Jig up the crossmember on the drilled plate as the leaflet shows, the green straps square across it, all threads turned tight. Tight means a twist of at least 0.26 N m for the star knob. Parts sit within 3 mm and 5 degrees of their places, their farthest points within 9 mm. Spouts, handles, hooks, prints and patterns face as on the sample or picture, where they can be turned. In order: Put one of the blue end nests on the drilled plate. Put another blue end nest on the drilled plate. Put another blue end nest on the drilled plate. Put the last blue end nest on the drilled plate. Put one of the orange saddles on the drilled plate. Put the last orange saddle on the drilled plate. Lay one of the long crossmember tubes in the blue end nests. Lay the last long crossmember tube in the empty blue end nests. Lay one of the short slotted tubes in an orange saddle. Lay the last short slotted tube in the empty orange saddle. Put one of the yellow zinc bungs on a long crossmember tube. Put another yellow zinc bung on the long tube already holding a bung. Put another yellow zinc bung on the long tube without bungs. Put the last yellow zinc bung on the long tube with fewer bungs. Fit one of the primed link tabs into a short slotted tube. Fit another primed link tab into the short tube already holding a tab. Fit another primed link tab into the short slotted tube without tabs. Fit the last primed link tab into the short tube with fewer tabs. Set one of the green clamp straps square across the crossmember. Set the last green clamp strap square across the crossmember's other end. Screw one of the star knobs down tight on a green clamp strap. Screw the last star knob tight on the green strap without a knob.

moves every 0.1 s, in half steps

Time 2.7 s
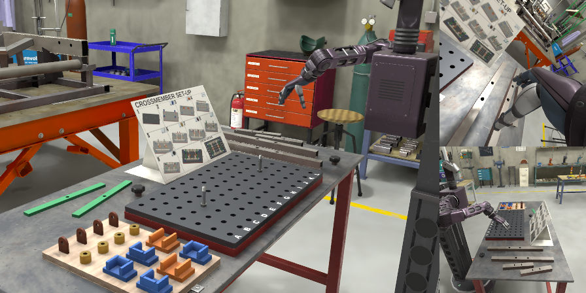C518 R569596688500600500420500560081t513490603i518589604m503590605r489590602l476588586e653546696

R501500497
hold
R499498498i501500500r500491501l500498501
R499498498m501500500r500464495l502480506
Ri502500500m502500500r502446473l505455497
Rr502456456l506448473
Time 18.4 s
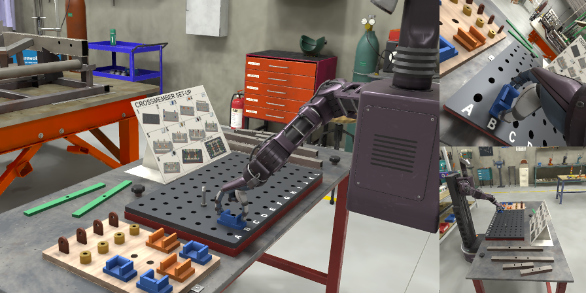C518 R510634528499600499416499554058t513504604i520574606m505574605r492534553l482533549e577562556

R469460446r500500502e448482485
R449472419501500497500r500500502l501500501e413490470
R440486403e390488453
R436496398e381478438
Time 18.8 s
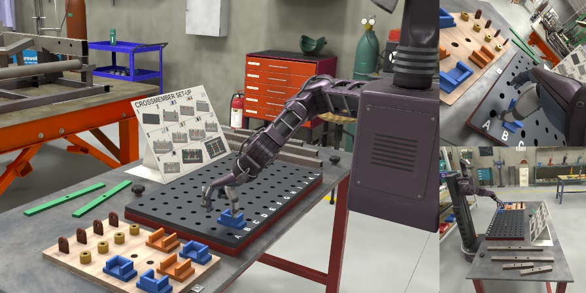C518 R502628515500600500416500554058t513504604i520574606m505574605r492534555l482533550e563559551

R440502401e383464427
R447506411e401472425
R455512424e425490433
R469520446e449502449
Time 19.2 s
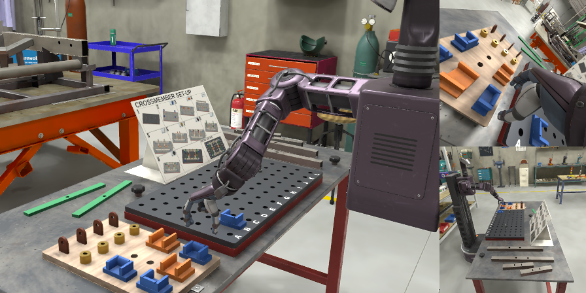C518 R491629497500600500416500554058t513504604i520574606m505574605r492534555l482533550e543554537

R483526468e470512467
R493520485e488514484
R499512494e498510497
R501506497e499506498
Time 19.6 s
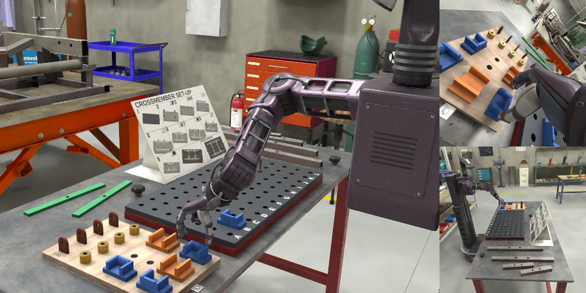C518 R488633493500600500416500554058t513504604i520574606m505574605r492534555l482533550e539556532

R502504499e501504502
Re501500502
hold
hold
hold
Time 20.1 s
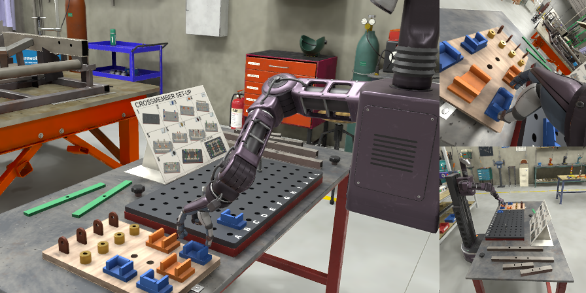C518 R488634493500600499416500554058t513504604i520574606m505574605r492534555l482533550e539557532

R502514499
R502528499
R502534499
R501530497t500506500i500497500m500495500
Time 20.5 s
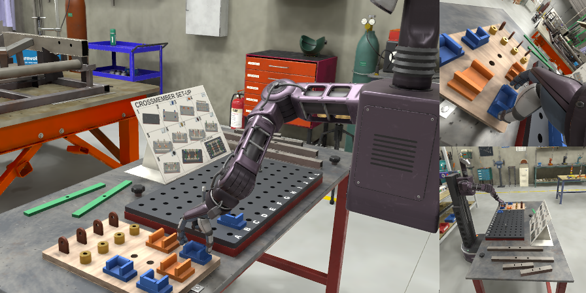C518 R489639494500600499416500554058t513504604i520574606m505574605r492534555l482533550e539560532

R501520497
Ri500496500m500495500
R502502499t500505500i500497500m500495500
Rt500505500i500496500m500495500
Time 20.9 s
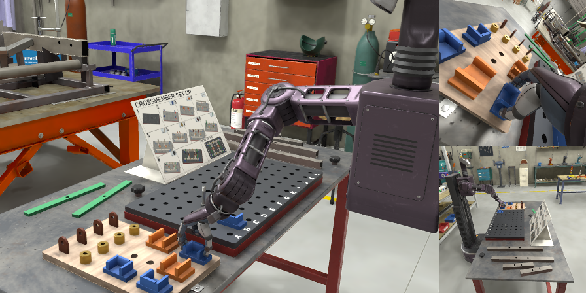C518 R489641494500600499416500554047t513510604i520570606m505568605r492534555l482533550e539562531

Rt499500500i500496500m500498500
Rt500499500i500496500m500500499
Ri500499500
R499498498t501510499i500498499m500496499r500500499l500500499
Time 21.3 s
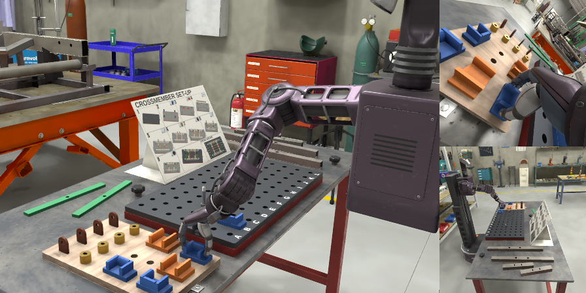C518 R489641494500600500416500554047t513509604i520568606m506568605r492534555l482533550e539562531

R501492497t501519498i500494499m500491499r500500498l500500498e496488498
R501482497t502525496i499490499m499488498r500500497
R501470497t501522496i499489499l500500498
R501462497t501523495i499487498m499486497r500500498l501500498
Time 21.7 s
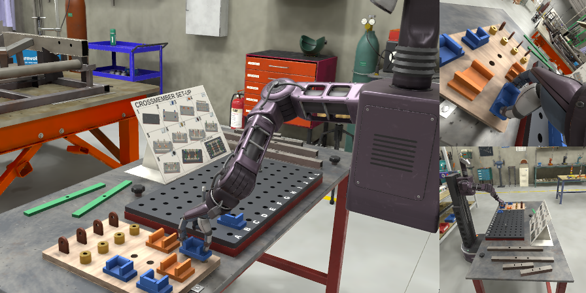C518 R489637494500600500416500554043t513512605i520567605m505567605r492534553l482533548e538559532

R500458500r500500498
R501460497m500487497r500500498l500500498
R501474497
R501490497502498499500r500500498l500500498
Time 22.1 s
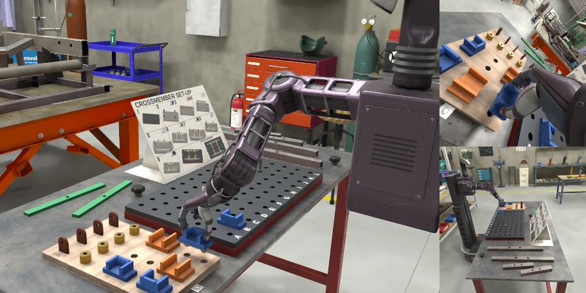C518 R489631494500600500416500554043t513512605i520567605m505567605r492533550l482533546e539555533

hold
hold
Ri499489499r499501498l500501498
R503488501
R506468510
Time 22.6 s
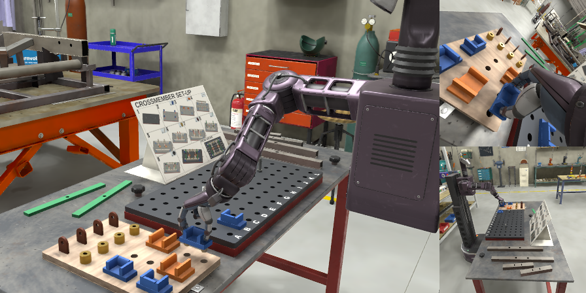C518 R489630494500600500415500553043t513512605i520567605m505567605r492534548l482534543e539554533

R516454533e525446525
R530454564e545438542
R543464588r500501499l500501500e569452558
R550476603e586468566
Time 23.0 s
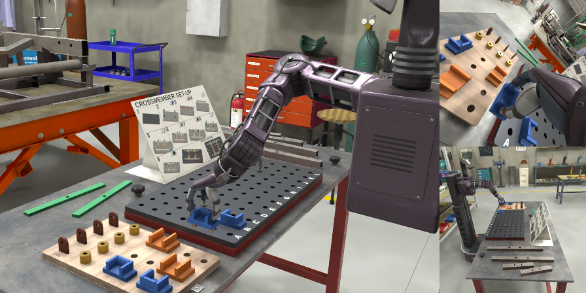C518 R494622505500600500415500553043t513512605i520567606m505567605r491534547l482534543e548544541

R552494606502500499500
R551496607e604500560
R551498607e616520557
R552498606502500499500e620532548
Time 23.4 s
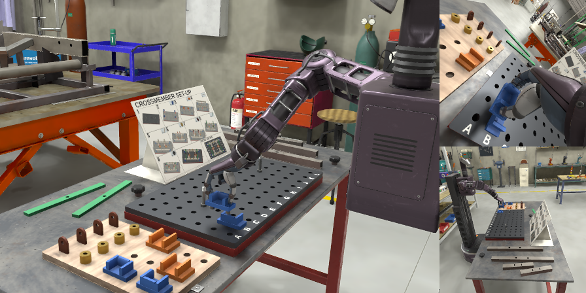C518 R503621524500600501415500553043t513512605i520567606m505567605r491535547l482535543e568544553

R553498608e623528539
R555498607e612516524
R556500604502500499500e609516517
R557498603e599512507
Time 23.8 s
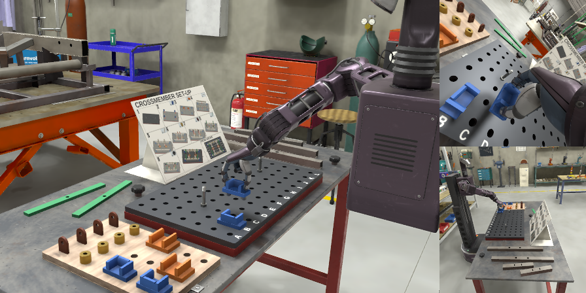C518 R515621549501600501415500553043t513512605i520567606m505567605r491535547l482535543e591548559

R561500601e590510500
R564500599502500499500e589514496
R566498598
R570498598
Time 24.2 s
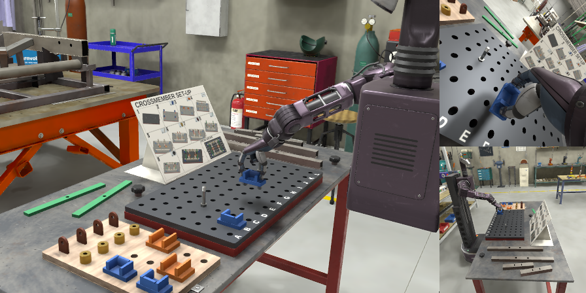C518 R527621569501600501415500553043t513512605i520567606m505567605r491535547l482535543e609551559

R572496596503500501500
R574498593
R576498592503500498500
R577498593t500523495m500487496r500501500
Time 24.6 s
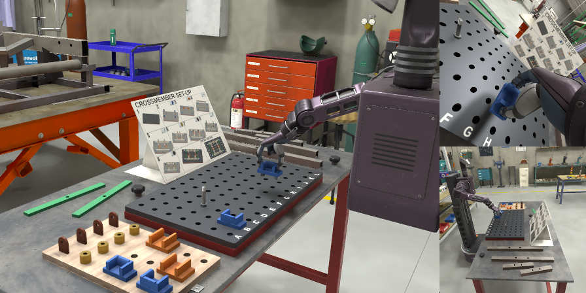C518 R542621588501600502415500553043t513512605i520567606m505567605r491535547l482535543e621552556

R578498591
R578500591
R578502591
R573508587503500498500
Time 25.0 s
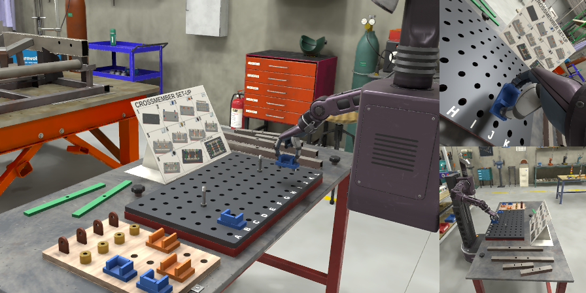C518 R558621607502600503415500553043t512512605i520566606m506567605r492536547l482535543e625553554

R565518577
R550530561
R535536542
R517536520
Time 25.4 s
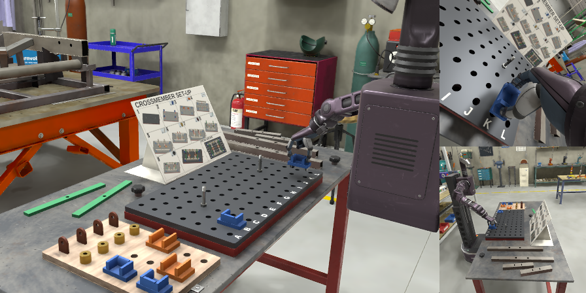C518 R568626619502600504415500553043t512512605i520566606m506567605r492536547l482535543e621556556

R505526504
R501514497
R500504496
R498500497
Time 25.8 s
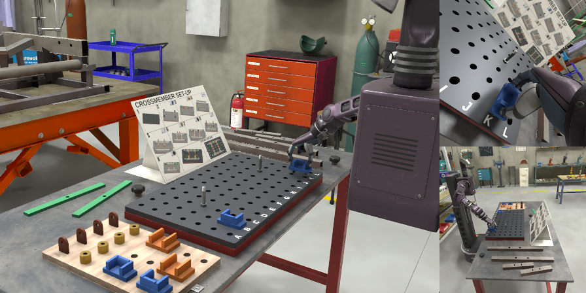C518 R570631621503600504415500553043t512512605i520566606m506566605r492536547l482535543e619558556

hold
hold
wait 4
Rt502524495i499489498
R500496496
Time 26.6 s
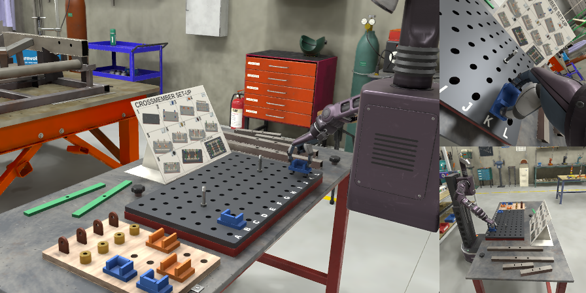C518 R570631621503600504415500553042t512511605i520566605m506566605r492536547l482535543e619558556

hold
hold
hold
R496500498498500504500
R494502499496502505500
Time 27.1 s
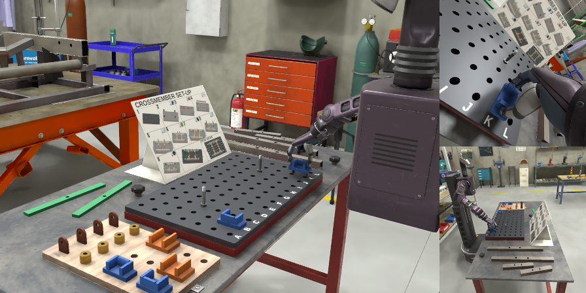C518 R569631621502600504415500553042t513511605i520566605m506566605r492536547l482535543e619558556

R494506499
R497508499
R499514498
R501516497
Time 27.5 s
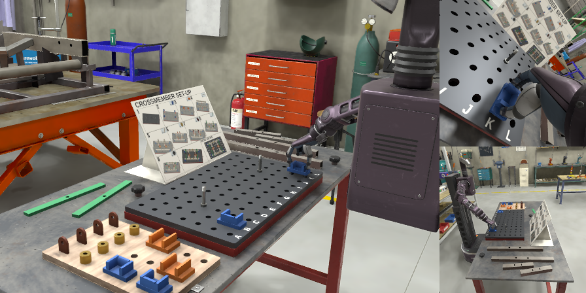C518 R569633621500600502416499554042t513511605i520566605m506566605r492536547l482535543e617560557

R500516496
R500512496
hold
hold
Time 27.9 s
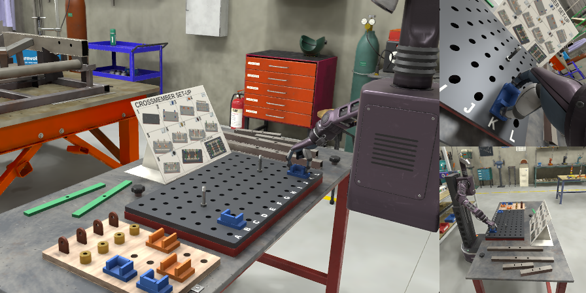C518 R569636621500600502416499554042t512512605i519566605m506566605r492536547l482535543e616561557

hold
Rt501512498i500494499m500493498
Rt501500500i500499500m500499500
Rt500498500i500502500m500502500
Rt500496500i500504500m500504500
Rt500494500i500507500m500506500r500500501l500500501
Rm500506500r500497503l500500503
